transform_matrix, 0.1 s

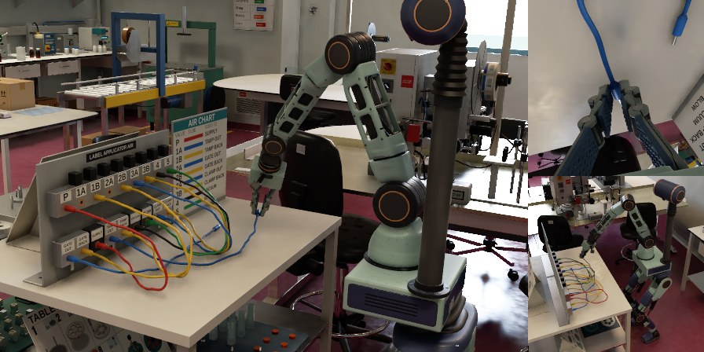R 505 -220 73, 34 -39 -86, 91 37 19, 13. Base. Camera -333 1477 678, 42 -87 -26, -89 -44 3
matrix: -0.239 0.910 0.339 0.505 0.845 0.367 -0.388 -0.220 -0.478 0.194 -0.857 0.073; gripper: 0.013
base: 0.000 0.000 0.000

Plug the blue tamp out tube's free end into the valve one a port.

matrix: -0.259 0.906 0.336 0.450 0.841 0.383 -0.382 -0.192 -0.474 0.183 -0.861 0.074; gripper: 0.000
